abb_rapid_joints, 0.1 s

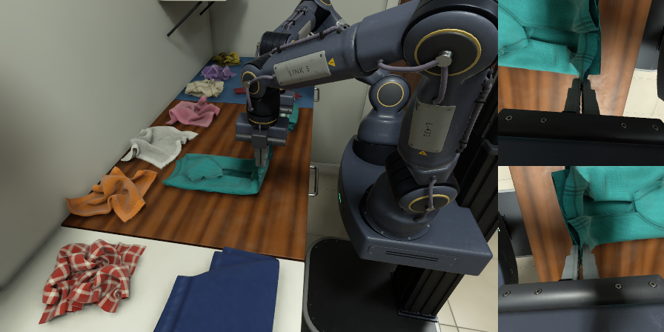R joints 7 48 68 101 -55 78 -13, 391 22 919, 5 13 -99, 100 0 5, 4. L joints 10 14 30 112 -23 60 -59, 390 144 920, 5 -12 -99, -100 -1 -5, 2. Torso joints 413. Base. Camera 286 719 1349, 18 -78 -61, -98 -21 -3
T_ROB_R: MoveAbsJ [7.4,47.8,67.7,101.3,-54.8,77.7,-12.9], vmax, fine, tool0;
T_ROB_R: g_MoveTo 3.9;
T_ROB_L: MoveAbsJ [10.1,13.5,29.8,111.9,-23.1,59.9,-58.7], vmax, fine, tool0;
T_ROB_L: g_MoveTo 2.5;
Set_torso [412.8];
Set_base [0.0,0.0,0.0];

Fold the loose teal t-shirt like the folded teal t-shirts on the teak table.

T_ROB_R: MoveAbsJ [7.1,47.9,67.7,99.1,-54.4,78.9,-14.4], vmax, fine, tool0;
T_ROB_R: g_MoveTo 3.0;
T_ROB_L: MoveAbsJ [9.9,14.1,29.8,110.0,-23.0,61.4,-59.0], vmax, fine, tool0;
T_ROB_L: g_MoveTo 2.3;
Set_base [0.1,0.1,0.0];
